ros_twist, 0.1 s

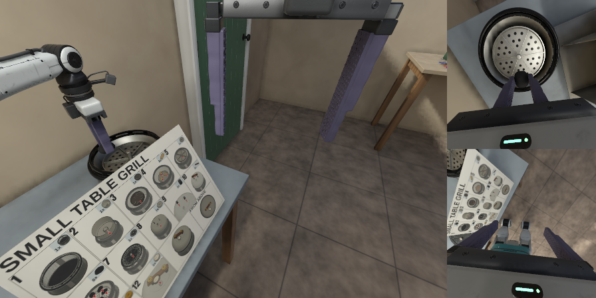R 371 -35 418, 0 0 -100, 0 -100 0, 128. L 589 433 176, 0 0 -100, -58 -82 0, 37. Base. Camera 155 9 552, 77 8 -63, 10 -99 0

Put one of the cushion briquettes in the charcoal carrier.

right_twist: {linear: {x: 0.000, y: 0.000, z: 0.000}, angular: {x: 0.00, y: 0.00, z: 0.00}}
right_gripper: {position: 0.128}
left_twist: {linear: {x: 0.000, y: 0.000, z: 0.000}, angular: {x: 0.00, y: 0.00, z: 0.00}}
left_gripper: {position: 0.029}
cmd_vel: {linear: {x: 0.000, y: 0.000}, angular: {z: 0.00}}
